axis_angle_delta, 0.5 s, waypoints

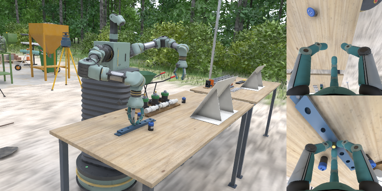R 446 -485 36, 0 0 -100, -19 98 0, 15, tips 0 -16 147, 14 8 147, -14 8 147. L 499 332 183, 0 0 -100, -96 -28 0, 42, tips 0 29 147, 25 -15 146, -25 -15 147. Base. Camera 922 -1572 484, -36 90 -24, 92 38 6

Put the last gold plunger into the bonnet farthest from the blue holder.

right position: 0.0 0.0 0.0; gripper: 0.0; thumb: 0.0 1.4 -0.6; index: -1.8 -1.0 -0.9; middle: 1.7 -1.0 -0.9
left position: 0.0 0.0 0.0; gripper: 4.2; index: 0.0 0.0 0.0; middle: 0.0 0.0 0.0
base: 0.0 0.0 0.0
